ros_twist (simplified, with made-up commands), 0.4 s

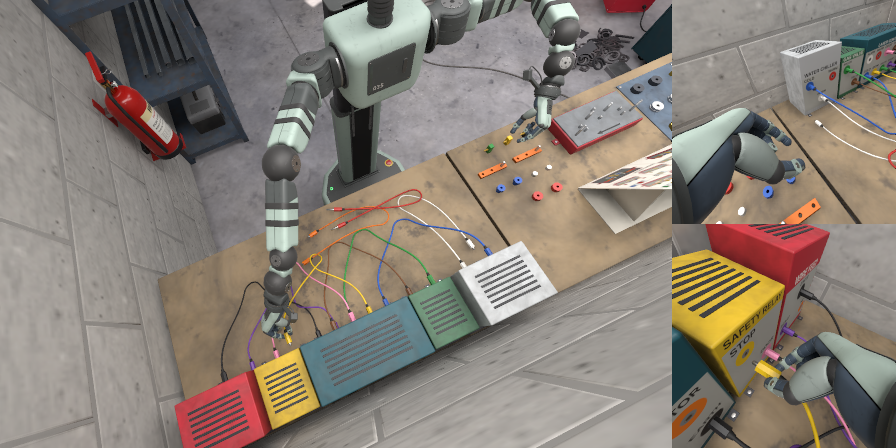R 636 -582 147, 52 20 -83, 5 -98 -21, 4, tips 15 27 104, 14 49 105, 5 38 52, -9 36 47. L 415 291 251, -5 -59 -81, -100 9 -1, 12, tips 12 -22 104, 13 -57 105, 6 -36 62, -8 -34 55. Base. Camera 745 -391 1092, -35 8 -93, 41 91 -8

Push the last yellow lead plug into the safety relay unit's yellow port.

right_twist: {linear: {x: 0.013, y: 0.001, z: -0.009}, angular: {x: 0.00, y: 0.01, z: 0.06}}
right_gripper: {position: 0.000}
right_thumb: {thumb_x: -0.004, thumb_y: -0.033, thumb_z: 0.020}
right_index: {index_x: -0.007, index_y: 0.030, index_z: 0.021}
right_middle: {middle_x: 0.000, middle_y: 0.000, middle_z: 0.000}
right_ring: {ring_x: 0.000, ring_y: 0.000, ring_z: 0.000}
left_twist: {linear: {x: -0.001, y: 0.000, z: 0.000}, angular: {x: 0.00, y: 0.00, z: 0.00}}
left_gripper: {position: 0.012}
left_thumb: {thumb_x: 0.000, thumb_y: 0.000, thumb_z: 0.000}
left_index: {index_x: 0.000, index_y: 0.000, index_z: 0.000}
left_middle: {middle_x: 0.000, middle_y: 0.000, middle_z: 0.000}
left_ring: {ring_x: 0.000, ring_y: 0.000, ring_z: 0.000}
cmd_vel: {linear: {x: 0.000, y: 0.000}, angular: {z: 0.000}}
